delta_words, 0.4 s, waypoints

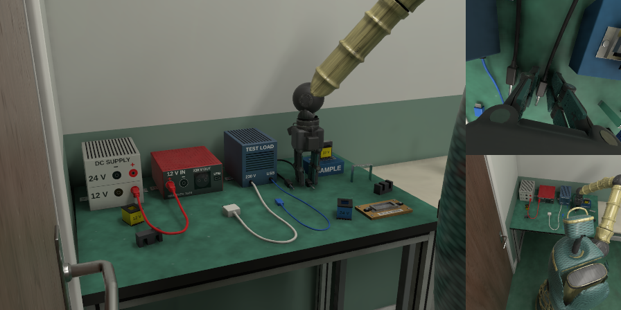R 207 483 1227, 1 100 -4, 98 0 20, 25. Base. Camera 505, 0 32 95, 100 1 0

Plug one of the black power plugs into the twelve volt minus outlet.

R left 1 up 2 close 25 B500500500
